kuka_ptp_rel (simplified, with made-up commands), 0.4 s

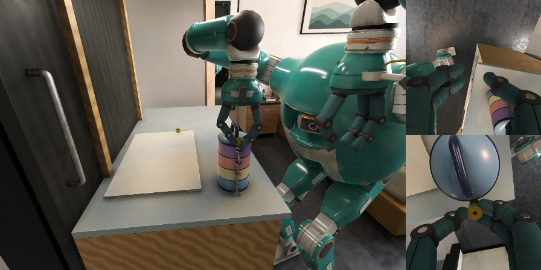R joints 140 40 -78 101 109 -91 -57, 434 41 868, 0 0 -100, -85 52 0, 12, tips 0 -15 145, 12 15 146, -12 13 146. L joints 128 91 -54 136 -55 102 70, 337 218 916, 0 1 -100, 98 -20 0, 27, tips 0 23 146, 12 -21 147, -12 -21 147. Torso joints 273. Base. Camera 694 406 1077, -37 -83 -41, -91 42 -2

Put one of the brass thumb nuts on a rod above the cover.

R: PTP_REL {A1 -0.10, A2 -0.01, A3 -0.37, A4 0.20, A5 -0.13, A6 0.42, A7 0.05}
R: GRIP(0.0)
L: PTP_REL {A1 -0.08, A2 -0.02, A3 -0.05, A4 -0.01, A5 -0.09, A6 -0.04, A7 -0.04}
L: GRIP(27.5)
